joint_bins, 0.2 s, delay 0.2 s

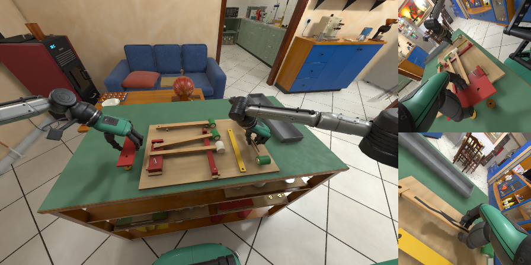R joints 88 50 -96 99 57 -110 137, 493 -311 46, -4 -6 -100, 1 -100 6, 13, tips 15 32 124, 24 60 126, 6 60 125, -10 42 56, -22 42 51. L joints 102 60 -105 94 127 -60 -69, 491 196 91, 0 -2 -100, 0 100 -2, 45, tips 15 -17 124, 24 -77 125, 7 -78 125, -10 -43 56, -22 -42 51. Torso joints 231. Base. Head -8 37. Camera 147 -12 484, 70 -11 -71, -14 -99 2

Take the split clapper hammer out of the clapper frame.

127 128 128 127 128 129 128 0 127 127 129 128 128 128 128 128 128 128 128 128 128 128 128 128 128 128 128 128 128 128 82 128 128 128 128 128 128 128 128 128 128 128 128 128 128 128 128 128 128 128 128 128
